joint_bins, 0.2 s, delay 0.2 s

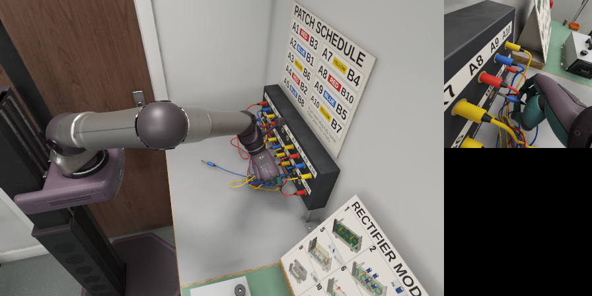R joints 38 67 57 91 76 -67 -22, 653 -90 118, 43 14 -89, 1 -99 -15, 2, tips 18 34 107, 18 57 108, 7 45 63, -10 42 56, -22 42 51. Torso joints 804. Base. Camera 346 -642 836, 15 71 -69, 98 -22 -1

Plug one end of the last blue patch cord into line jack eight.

128 128 128 128 128 128 128 0 128 128 128 128 128 128 128 128 128 128 128 128 128 128 128 128 128 128 128
